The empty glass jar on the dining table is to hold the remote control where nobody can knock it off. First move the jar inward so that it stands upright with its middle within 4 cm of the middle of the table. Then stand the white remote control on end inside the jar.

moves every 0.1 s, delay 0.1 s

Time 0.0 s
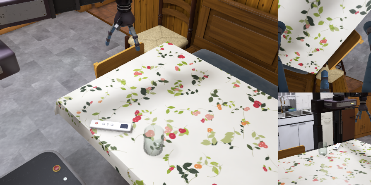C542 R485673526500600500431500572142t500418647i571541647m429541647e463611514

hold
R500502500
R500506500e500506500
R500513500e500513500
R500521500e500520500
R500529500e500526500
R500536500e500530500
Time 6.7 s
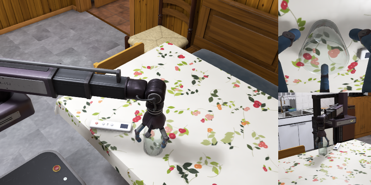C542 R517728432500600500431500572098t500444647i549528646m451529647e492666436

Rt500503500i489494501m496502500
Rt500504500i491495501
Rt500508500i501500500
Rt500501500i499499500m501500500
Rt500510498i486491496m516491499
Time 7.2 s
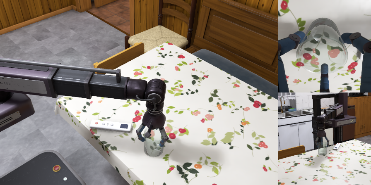C542 R517728432500600500431500572080t500453647i536521647m451528647e492666436

Rt500521494i470483488m531482493
Rt500531490i461478480m541476486
Ri463479481m540478487
Ri464479482
Ri465479482
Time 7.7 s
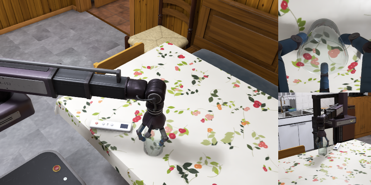C542 R517728432500600500431500572073t500457646i533520646m455526647e492666436

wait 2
R500498501
R500492501e500492500
R500485500e500485500
R500480500e500480500
R500482500e500482500
hold
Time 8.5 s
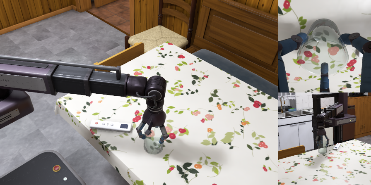C542 R517724432500600500431500572073t500457646i533520646m455526647e492663436

Rm539477486
hold
hold
R511500504
R525500508
R544500514
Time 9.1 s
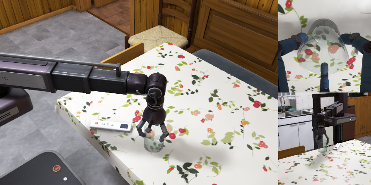C542 R517722432500600500431500572073t500457646i533520646m455526646e492660436

R557500519
R566500522
R569500523
R571500523
R571499523
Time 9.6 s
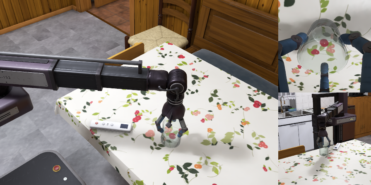C542 R538722439500600500431500572073t500457646i533520646m455526646e513660442

R571499524
R571500523
R571500523
R570500523
R564500521
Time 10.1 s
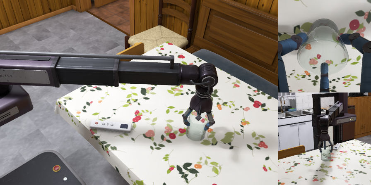C542 R563722448500600500431500572073t500457646i533520646m455526646e541660450

R556499519
R545500515i465478483
R534500511
R521500507
hold
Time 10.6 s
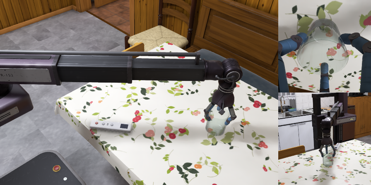C542 R586722456500600500431500572073t500457646i534519646m455526646e562660456

hold
hold
hold
R500502500
R500508500m538476487e500509500
R500515500e500516500
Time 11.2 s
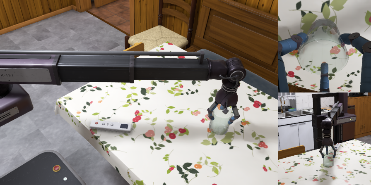C542 R590722457500600500431500572073t500457646i534519646m455526646e564660457

R500520500e500520500
R500517500e500518500
Re500511500
R500504500
hold
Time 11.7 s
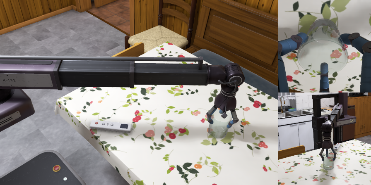C542 R590728457500600500431500572073t500457646i533519646m455525646e564666457

hold
Rt500517496i480487493m523486496
Rt500502500i498499500m502499500
R500501500t500499500i501500500m499500500
Rt500499500i501501500m499501500
Rt500499500i501501500m499501500
R500500500t500498500i501501500m498501500
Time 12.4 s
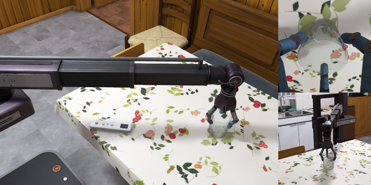C542 R590728457500600500431500572078t500454646i535520646m453526646e564667457

Rt500491500i510506500m494504500
Rt500486500i517509500m489506500
Rt500487500i516509500m490506500
Rm495503500
Rm501500500
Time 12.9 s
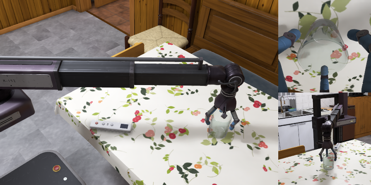C542 R590728457500600500431500572104t500442647i549528647m443532647e565667457

Ri501501500m503499500
Rm504498500
Rm503498500
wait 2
R500498500
R500491500e500492500
R500482500e500482500
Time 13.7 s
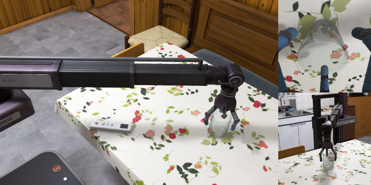C542 R590728457500600500431500572107t500439647i553531647m446531647e564667457

R500473500e500475500
R500468500e500471500
R500468500e500469500
R500473500e500473500
R500482500e500482500
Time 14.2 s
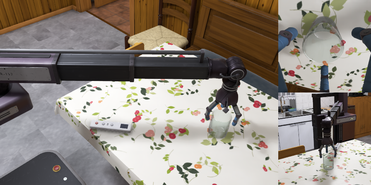C542 R590720457500600500431500572107t500439647i553531647m446531647e564658457

hold
hold
hold
hold
R496500500500504500500t500504500i496497500m504498500
R491500500500509500500t500510500i491495500m509495500
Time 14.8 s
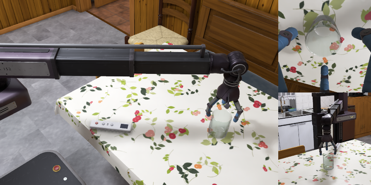C542 R590715457500600500431500572107t500439647i553531647m446531647e564653457

R484500501500516500500t500511500i490494500m510494500
R478500501500521500500t500508500i491495500m510495500
R475500502500524500500t500505500i496498500m504498500
R474500502500526500500t500504500i497498500m503498500
R473500502500526500500t500504500i488493499m512493499
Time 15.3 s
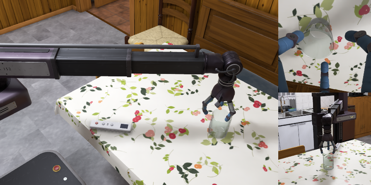C542 R585715457500600500444500583083t500450647i543525647m457525647e559653457

R473500501500526500500t500501500i499499500m502499500
R473500501500526500500
R474500501500526500500
R474500502500526500500
R473500502500526500500
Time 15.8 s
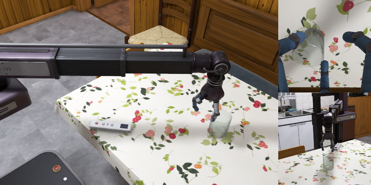C542 R573715457500600500479500598076t500453647i540523647m461523647e548653457

R473500502500526500500
R473500501500526500500
R473500501500526501500
R473500501500526501500
R473500502500526500500
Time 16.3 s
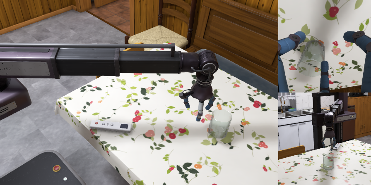C542 R563715458500600500514500599078t500453647i541523647m460523647e538653458

R474500502500526500500
R474500502500526500500
R474500502500526500500
R473500502500527500500
R473500501500526500500
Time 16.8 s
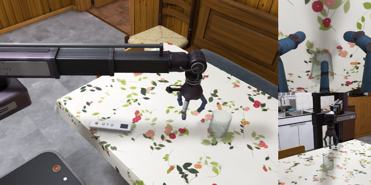C542 R552715458500600500548500588078t500453647i541523647m460523647e527653458

R473500501500526500500
R473500501500526500500
R473500502500526500500
R473500502500526500500
R474500502500526500500
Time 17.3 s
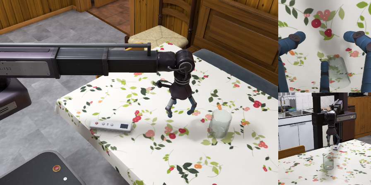C542 R542715459500600500576500565078t500453647i541523647m460523647e517653459

R474500501500526500500
R474500501500526500500
R473500501501526500500
R473500501501526500500
R473500501500527500500
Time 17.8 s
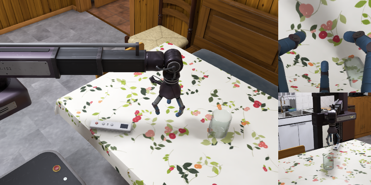C542 R532715459500600500594500535078t500453647i541523647m460523647e506653459

R473500502500527500500
R473500502500526500500
R473500502500526500500
R473500501500526501500
R474500501500526501500
